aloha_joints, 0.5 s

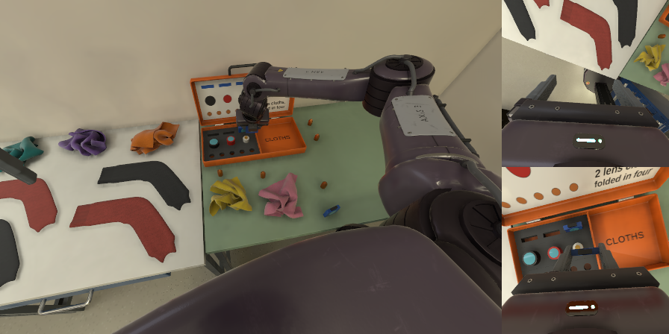R joints 89 44 -102 85 -63 -26 -29, 635 -285 112, 46 -20 -87, -40 -92 0, 49. L joints 164 40 -147 109 -78 48 -42, 428 280 377, 0 0 -100, 2 -100 0, 110. Torso joints 737. Base. Head -26 54. Camera 121 -32 638, 52 -25 -81, -43 -90 0
[2.868, 0.693, -2.559, 1.906, -1.363, 0.830, -0.734, 1.00, 1.561, 0.774, -1.788, 1.488, -1.103, -0.459, -0.502, 0.45, 0.737, 0.000, 0.000, 0.000, -0.449, 0.949]

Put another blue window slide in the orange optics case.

[2.869, 0.695, -2.559, 1.907, -1.363, 0.830, -0.733, 1.00, 1.524, 0.470, -1.780, 1.064, -1.008, -0.332, -0.716, 0.42, 0.737, 0.000, 0.000, 0.001, -0.449, 0.949]
